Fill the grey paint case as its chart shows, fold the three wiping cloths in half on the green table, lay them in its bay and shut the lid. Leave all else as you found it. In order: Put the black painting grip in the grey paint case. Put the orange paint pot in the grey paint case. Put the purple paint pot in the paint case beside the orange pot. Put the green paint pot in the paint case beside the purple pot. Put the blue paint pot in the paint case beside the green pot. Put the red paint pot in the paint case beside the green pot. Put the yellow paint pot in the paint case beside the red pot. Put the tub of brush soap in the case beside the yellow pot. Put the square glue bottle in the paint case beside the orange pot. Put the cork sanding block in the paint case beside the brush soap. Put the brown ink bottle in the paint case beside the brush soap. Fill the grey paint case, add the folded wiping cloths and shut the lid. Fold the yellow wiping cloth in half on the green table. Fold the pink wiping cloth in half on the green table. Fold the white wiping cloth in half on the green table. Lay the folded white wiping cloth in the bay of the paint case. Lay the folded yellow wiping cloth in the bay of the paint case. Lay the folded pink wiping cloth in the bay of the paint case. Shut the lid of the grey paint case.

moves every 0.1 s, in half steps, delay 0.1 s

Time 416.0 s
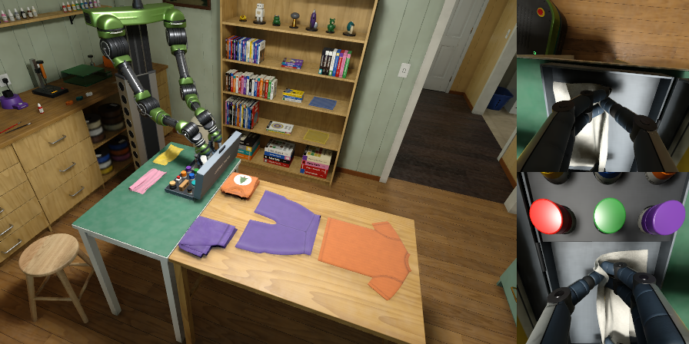C536 R434771623499600500403499526000t500494646i512506647m488504647e347706677 L447771662499600500594501465000t500505646i512496647m488496647e393707746

hold
hold
hold
hold
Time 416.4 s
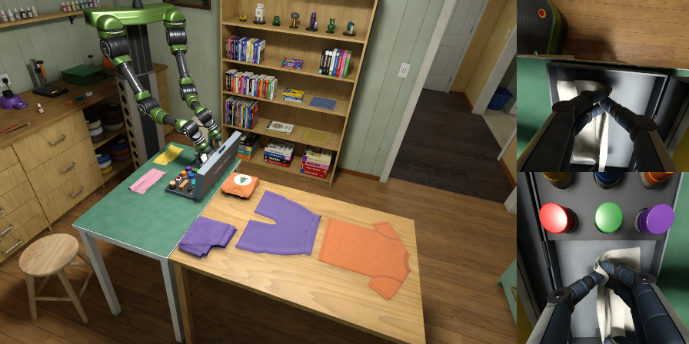C536 R434768623499600500403499526000t500494646i512506647m488504647e347706677 L447768662499600500594501465000t500505646i512496647m488496647e393707746

hold
R496488503 L498486504
R492478503502500501500 L496474505
R489466504501500503500 L491460505501500503500
R486458506 L488452505
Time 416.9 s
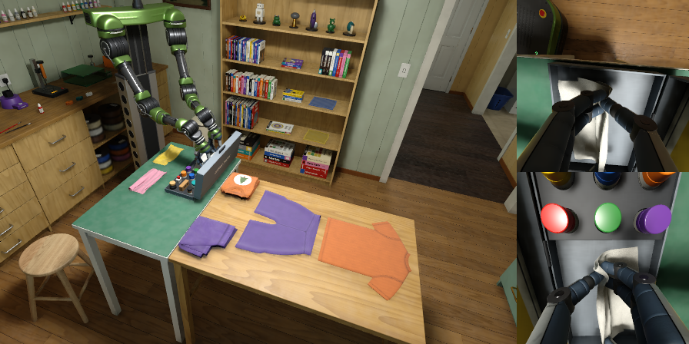C536 R434767623499600500403499526000t500494646i512506647m488504647e347706677 L447767663499600500594501465000t500505646i512496647m488496647e393707747

R483450507500500504500 L486444506502500505500
R482446509502500505500 L483438507
R478442509 L480434510502500505500
R472440511502500505500 L472434511502500505500
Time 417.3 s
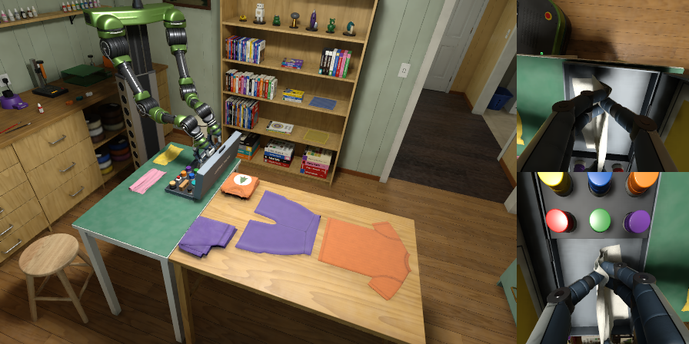C536 R432760623497600501404497526000t500494646i512506647m488504647e346707678 L445759663497600501594503465000t500505646i512496647m488496647e393708747

R463440513502500505500 L466434515502500505500
R456438516504500506500 L456436516502500505500
R446440520503500508500 L448438519504500506500
R437442525503500508500 L440442522503500508500
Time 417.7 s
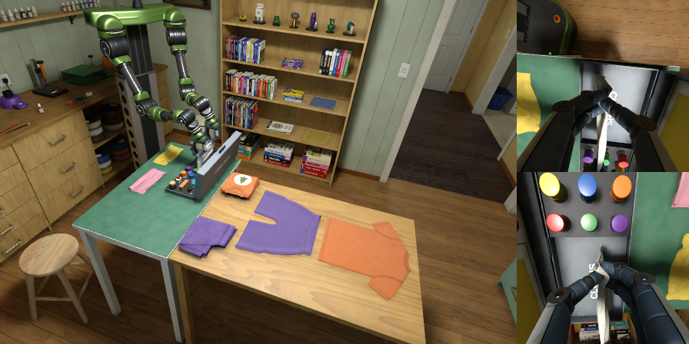C536 R427751625494600502404494526000t500494646i512506647m488504647e343709678 L441749665495600502594506465000t500505646i512496647m488496647e391709747

R429450527503500508500 L430448526503500508500
R418460531 L421458530503500508500
R407472535504500506500 L407472535
R397482537503500508500 L399484538504500506500
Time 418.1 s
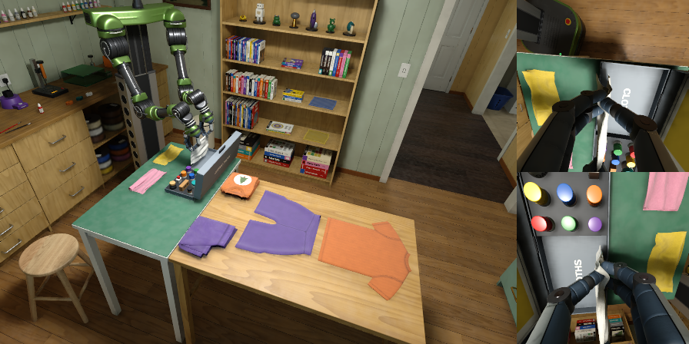C536 R419744628491600503404491526000t500494646i512506647m488504647e339712681 L432742667491600503593509466000t500505646i512496647m488496647e388710749

R391490540 L391492540504500506500
R389494541501500507500 L389496541503500508500
R386498542502500505500 L388498543
R388500543504500506500 L387500540502500505500
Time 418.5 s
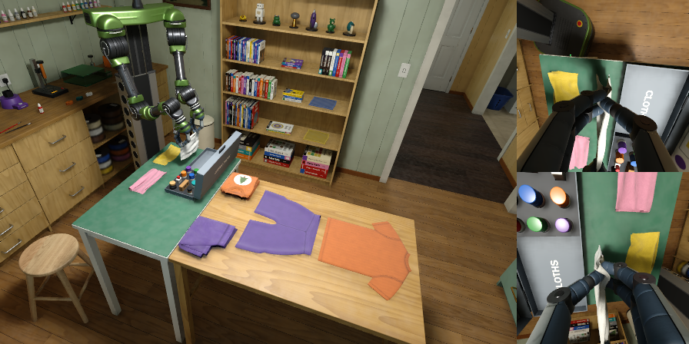C536 R403741633488599504404488526000t500494646i512506647m488504647e329718686 L417739673488599504593512466000t500505646i512496647m488496647e382714754

R391502540504500506500 L391502540502500505500
R399506538 L397504537502500505500
R410510534502500505500 L410508534502500505500
R422516531 L423512529
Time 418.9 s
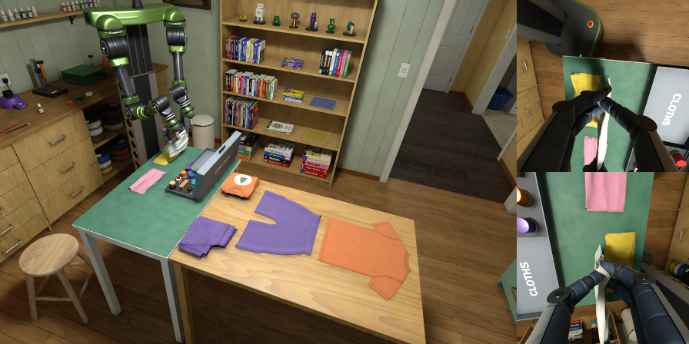C536 R384742640486599505405485526000t500494646i512506647m488504647e318722694 L398739679486599505593515466000t500505646i512496647m488496647e376718760

R436522527 L437518525
R447524523 L448520519
R457524519 L459520516
R466520515 L467516513
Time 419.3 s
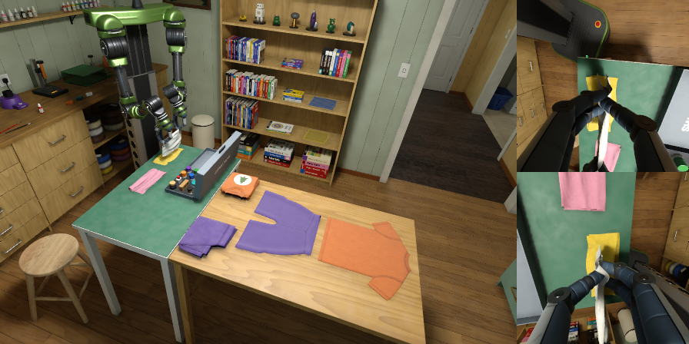C536 R373745644484599506405483526000t500494646i512506647m488504647e310724700 L387742683484599505593517466000t500505646i512496647m488496647e372720764

R477514511 L480512510
R486508506499500502500
L496502505
R499500502
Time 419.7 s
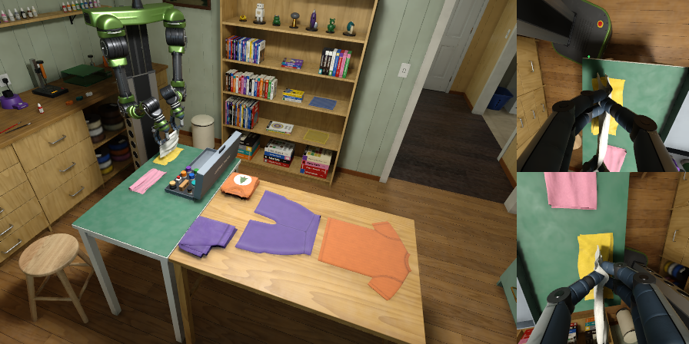C536 R369748646484599506405483526000t500494646i512506647m488504647e306725704 L383744685484599506593517466000t500505646i512496647m488496647e371720767

hold
hold
hold
hold
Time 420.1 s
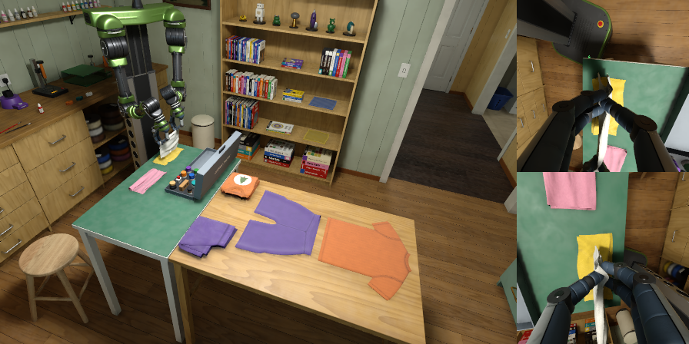C536 R369748646483598506405482526000t500494646i512506647m488504647e306725704 L383744685484599506592517466000t500505646i512496647m488496647e371720767

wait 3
R501504503 L502502501
R504508502 L504506500
R506516501 L507512499
R509520500 L510516498
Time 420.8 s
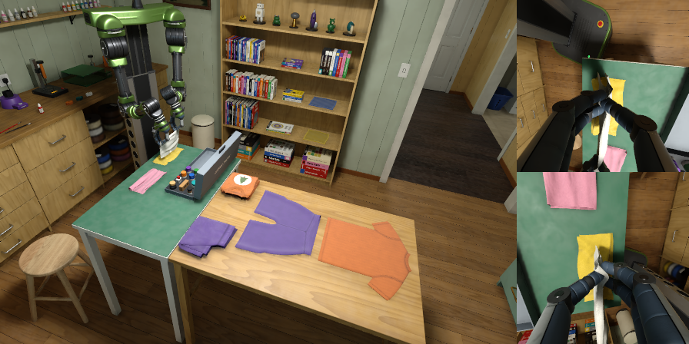C536 R369749646483598506405482526000t500494646i512506647m488504647e306725704 L383745684484599506592517466000t500505646i512496647m488496647e371720767

R510524498 L512518499
R512524497 L514518498
R513524495 L517518497
R517520497 L520518496
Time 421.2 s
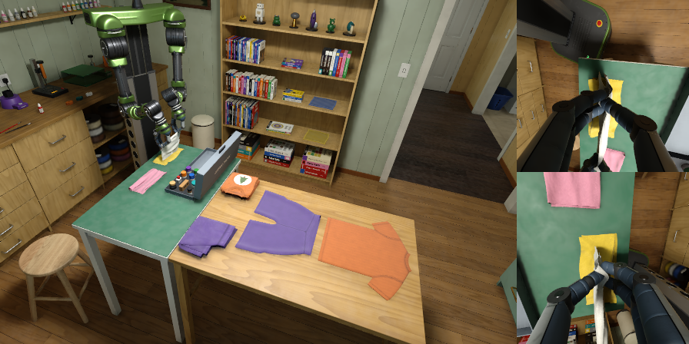C536 R371752645483598506405482526000t500494646i512506647m488504647e306725704 L385747684484599506592517466000t500505646i512496647m488496647e371720767

R520518496 L522516495
R522514495 L525514494
R525514494 L528512493
R526512493 L529514492
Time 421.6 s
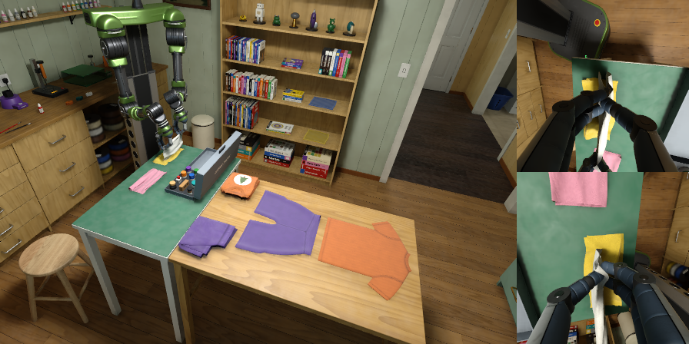C536 R373755644483598506405482526000t500494646i512506647m488504647e307724703 L388750683484599506592517466000t500505646i512496647m488496647e372720767

R528512493 L529514492
R527512491 L529516492
R527516491 L530518493
R526518493 L530520493
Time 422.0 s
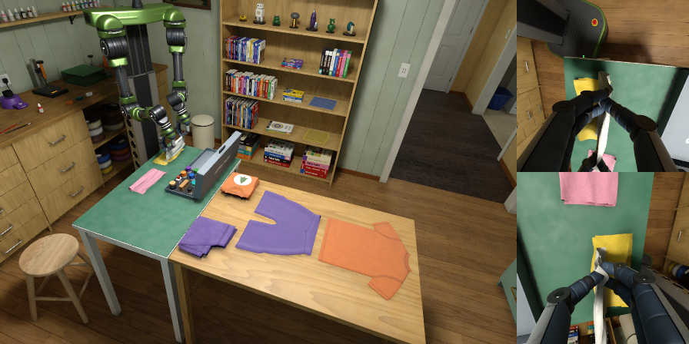C536 R378757643483598506405482526000t500494646i512506647m488504647e310724701 L393753681484599506592517466000t500505646i512496647m488496647e373720766

R526520493 L530522493
R526520493 L529524492
R526520493 L529526492
R523520494499500497500 L529526492
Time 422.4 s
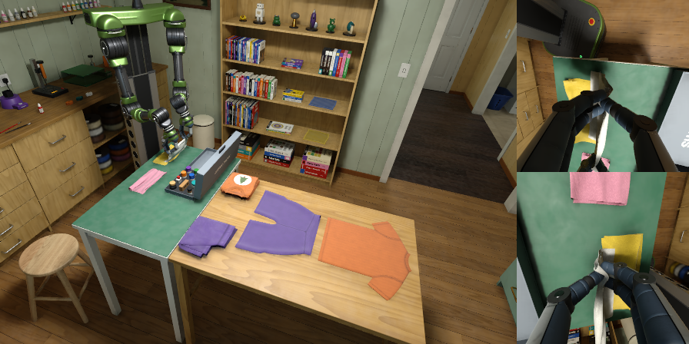C536 R382761641483598506405482526000t500494646i512506647m488504647e312724699 L398756680484599506592517466000t500505646i512496647m488496647e375720765

R523520494 L526526493
R521520494 L526528493499500497500
R519520494499500497500 L525530494
R518522495 L522530495497500496500
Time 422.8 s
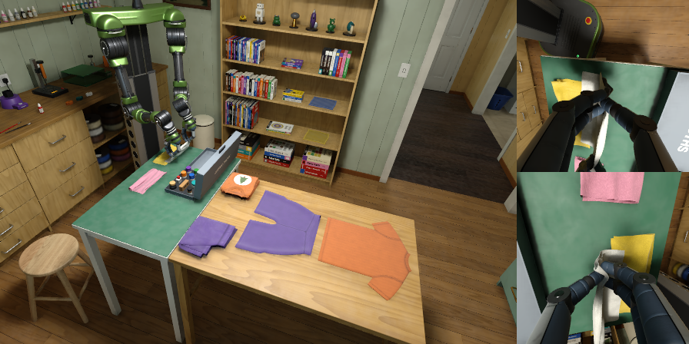C536 R386764640484599506405483526000t500494646i512506647m488504647e314723697 L402760678484599506593517466000t500505646i512496647m488496647e376719764

R516522494497500496500 L522530495497500496500
R515522496498500495500 L521530494497500496500
R515520496498500495500 L520532496498500495500
R514520498498500495500 L520530496498500495500
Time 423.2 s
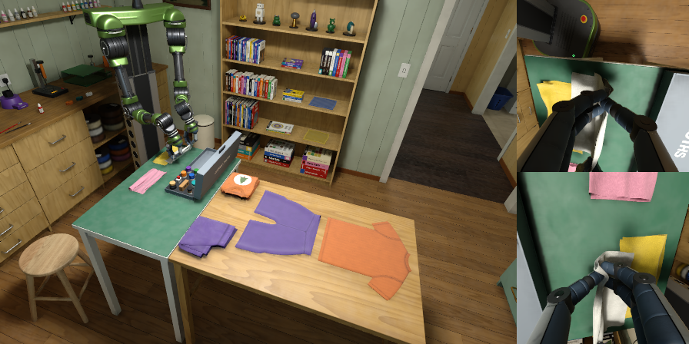C536 R389768639486599505405485526000t500494646i512506647m488504647e315723697 L406765677486599505593515466000t500505646i512496647m488496647e377719764

R512520497496500494500 L517528497497500492500
R510520498497500492500 L514526498497500492500
R509520500497500492500 L510524498497500492500
R507518499497500492500 L509524500497500492500
